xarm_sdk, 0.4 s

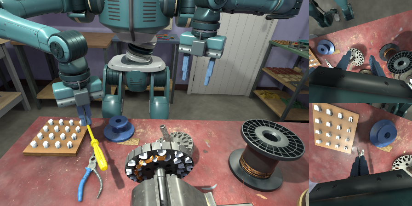R 449 -104 117, -1 1 -100, -50 87 2, 3. L 372 210 227, 0 0 -100, 45 89 0, 55. Base. Camera 844 77 432, -85 3 -53, 0 100 4
right.set_servo_cartesian([448.8, -103.9, 117.1, 179.1, -0.3, -150.3])
right.set_gripper_position(25)
left.set_servo_cartesian([372.4, 209.9, 226.8, 179.8, -0.2, 153.1])
left.set_gripper_position(421)
base.move(0.0, 0.0, 0.0)

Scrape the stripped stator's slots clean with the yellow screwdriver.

right.set_servo_cartesian([432.0, -112.2, 169.7, 163.6, -12.2, -168.4])
right.set_gripper_position(3)
left.set_servo_cartesian([372.5, 209.7, 226.9, 179.7, -0.2, 153.1])
base.move(-0.1, 0.1, 0.0)
